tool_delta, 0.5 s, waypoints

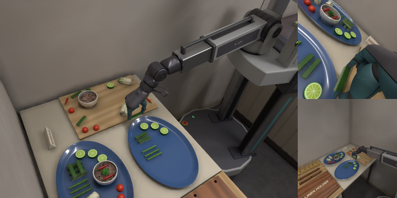R 11 790 701, 1 100 2, -82 2 -57, 31, tips 15 11 122, 16 82 123, 7 32 73, -8 29 67, -17 31 59. Base. Camera 879, 7 70 72, 100 -9 0

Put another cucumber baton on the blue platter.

R609507529501501502485t500505500i501493500m500501500r500500498l501499501 B500500500
